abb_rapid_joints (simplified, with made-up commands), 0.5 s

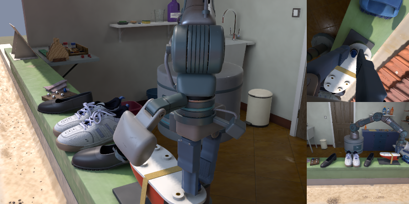R joints -30 58 62 0 60 130, 644 357 144, -1 -1 -100, 99 -16 -1, 23. Torso joints 327. Base. Camera 1060 598 470, -74 -59 -33, -62 79 -1
MoveAbsJ [-30.3,58.3,62.3,-0.4,59.8,129.7], v10, fine, tool0;
g_MoveTo 23.5;
Set_torso [326.9];
Set_base [0.0,0.0,0.0];

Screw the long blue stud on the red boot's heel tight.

MoveAbsJ [-31.2,58.5,61.7,-0.1,60.2,61.8], v30, fine, tool0;
Set_base [0.3,0.1,0.0];
